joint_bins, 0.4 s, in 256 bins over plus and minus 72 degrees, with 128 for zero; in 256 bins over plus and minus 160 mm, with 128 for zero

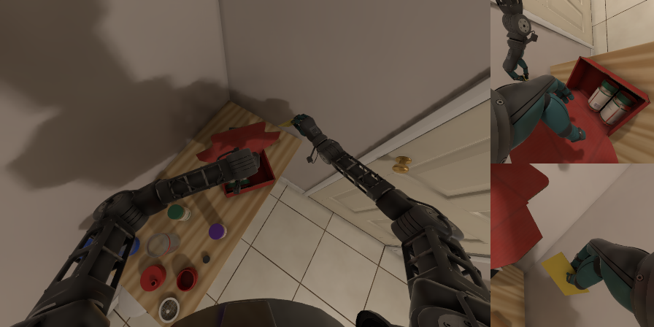R joints 33 47 -58 71 40 26 9, 676 -274 1026, 75 30 -60, 48 39 79, 0, tips 15 43 123, 21 54 125, 4 52 125, -12 49 121. L joints 48 19 -72 106 29 -87 -20, 474 -3 1062, 42 49 -76, -18 87 45, 69, tips 15 -5 125, 21 -89 126, 4 -89 125, -12 -90 121. Torso joints 623. Base. Camera 217 -4 1682, 38 -3 -93, -7 -100 0

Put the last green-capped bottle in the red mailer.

128 128 128 128 128 128 128 0 128 128 128 128 128 128 128 128 128 128 128 128 114 170 136 162 125 154 130 201 128 130 128 128 125 128 128 126 128 128 126 128 128 128 128 128
